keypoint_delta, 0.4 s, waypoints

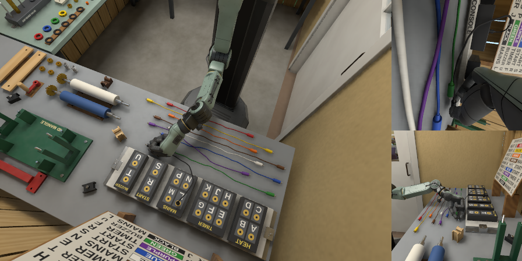R -167 829 294, -85 50 13, -16 0 -99, 2, tips 19 41 148, 21 71 149, 8 52 82, -14 49 73. Base. Camera 852, 2 91 41, 100 -2 0

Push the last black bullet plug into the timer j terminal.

R505452494499497494498493504t501502500i500499500m500500501r500500500 B500500500
